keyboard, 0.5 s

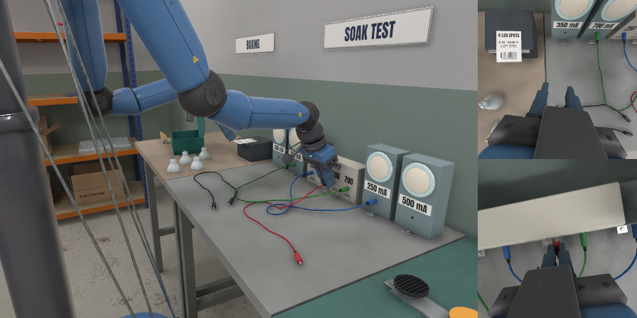R 253 344 885, 38 91 18, 44 -1 -90, 10. L -38 257 1129, 47 87 12, 25 0 -97, 35. Base. Camera 392, -1 29 96, 100 2 0

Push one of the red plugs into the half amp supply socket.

R> d19 r7 w11 i1 l2 x10 L> a4 r3 s2 B -1 0 0.0
